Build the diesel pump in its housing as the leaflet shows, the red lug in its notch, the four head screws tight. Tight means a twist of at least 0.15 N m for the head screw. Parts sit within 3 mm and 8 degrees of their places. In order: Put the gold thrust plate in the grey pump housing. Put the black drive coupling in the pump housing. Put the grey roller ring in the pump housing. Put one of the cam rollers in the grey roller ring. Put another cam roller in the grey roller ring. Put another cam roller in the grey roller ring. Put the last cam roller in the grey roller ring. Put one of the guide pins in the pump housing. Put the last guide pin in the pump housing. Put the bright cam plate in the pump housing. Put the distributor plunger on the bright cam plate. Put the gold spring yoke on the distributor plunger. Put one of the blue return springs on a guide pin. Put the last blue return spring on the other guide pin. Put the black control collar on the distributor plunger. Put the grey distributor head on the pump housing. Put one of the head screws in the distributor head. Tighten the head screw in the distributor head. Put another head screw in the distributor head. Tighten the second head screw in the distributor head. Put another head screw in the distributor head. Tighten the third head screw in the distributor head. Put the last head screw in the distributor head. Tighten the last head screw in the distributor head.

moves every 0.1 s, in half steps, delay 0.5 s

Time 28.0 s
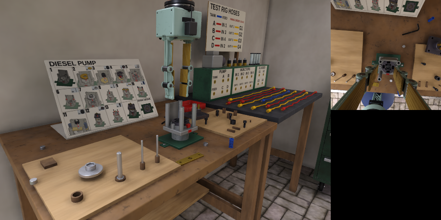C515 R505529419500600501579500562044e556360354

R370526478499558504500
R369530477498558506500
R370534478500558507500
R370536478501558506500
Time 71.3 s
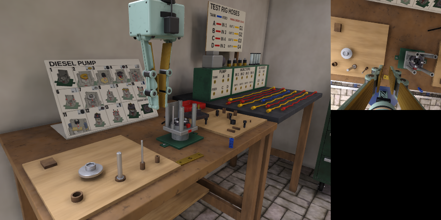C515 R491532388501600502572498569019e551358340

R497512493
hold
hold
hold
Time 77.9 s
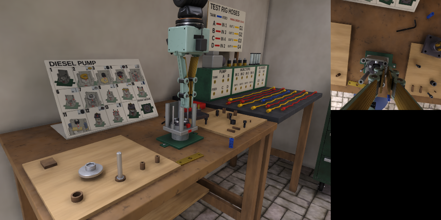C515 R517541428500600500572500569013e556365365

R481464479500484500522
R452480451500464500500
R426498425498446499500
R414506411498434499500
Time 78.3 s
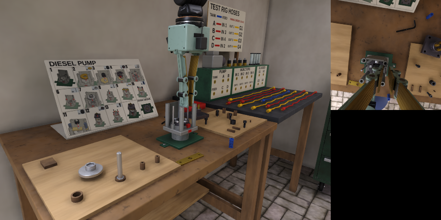C515 R517539428500600500572500569016e557364364

R410508403499430502500
R408512402499428502500
R407516403496428502500
R407520403495428504500
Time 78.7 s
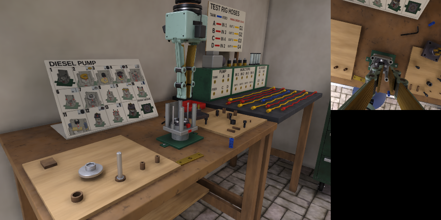C515 R512532423500600501563500578023e558361356

R410524403495430504500
R410528403495430504500
R409534405495430504500
R410538406495432504500
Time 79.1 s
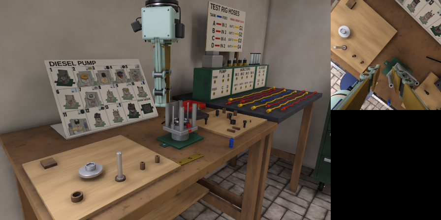C515 R493533403501600502517498598038e548360347

R419542414495444504500
R433550429495466504500
R455548450495486504500
R473540473
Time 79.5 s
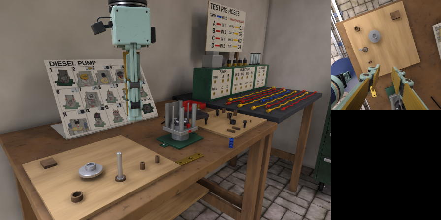C515 R474538383502600502466499594038e536363340

R488526489
R497514498496500505500
hold
hold
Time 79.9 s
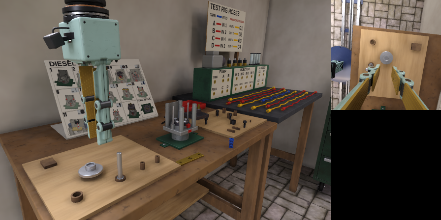C515 R457547365502600502432500573038e521369335

hold
R500512500
R500524500
R500532500
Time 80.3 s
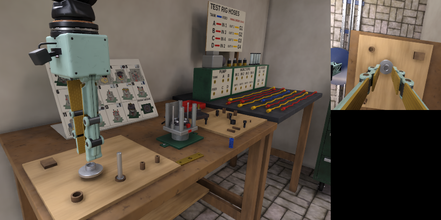C515 R453553361501600501431500572038e515372335

R500528500
R500522500
R500516500
hold
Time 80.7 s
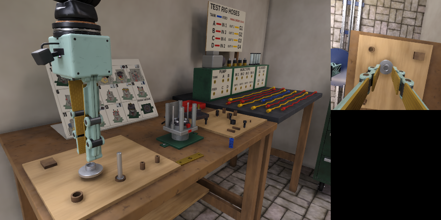C515 R453554361500600500431500572038e515372336

R500502500
hold
R500500500500500500476
hold
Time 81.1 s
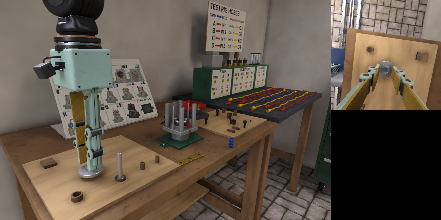C515 R453560361500600500431500572038e511375337

hold
hold
hold
hold
hold
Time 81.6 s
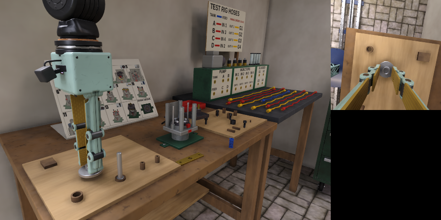C515 R453561361500600500431500572038e510376338

hold
R502480501
R505458506
R526430526
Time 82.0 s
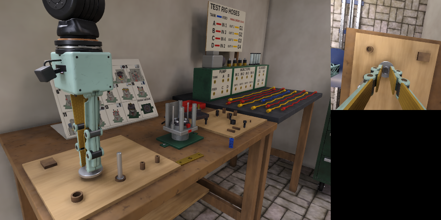C515 R453561361500600500431500572023e510376338

R547418548502500501500
R570418567
R580430580502502501500
R588446590503500500500
R592452591504500498500
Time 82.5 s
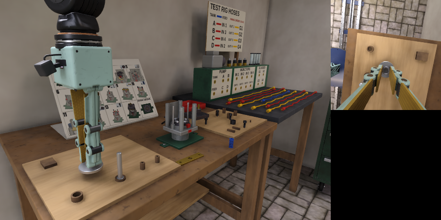C515 R454556362500600500431500572023e514373337

R593460594507500497500
R594464595
R594470595507502497500
R596476596507502497500
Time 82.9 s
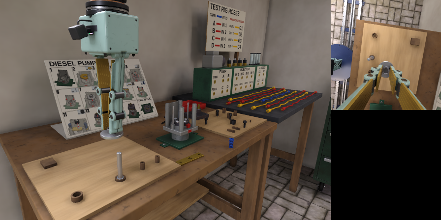C515 R466540375497600500431498572023e533364338

R597480595507500497500
R591490590
R567514568
R541542542
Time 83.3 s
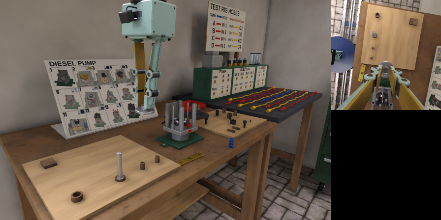C515 R486531394495600501431495572023e550359342

R518564520
R505572506505500496500
R500562500
R500544497
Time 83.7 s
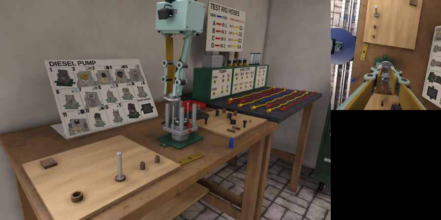C515 R504527412493600503431493572023e561357347

R500520497
hold
hold
hold
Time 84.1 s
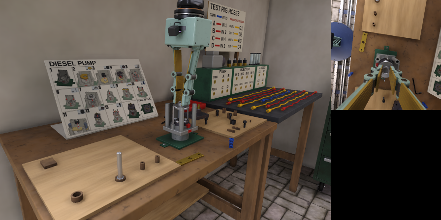C515 R511538420495600504431494572023e557361357

R502502501
R502504501
R502504501
R500504500
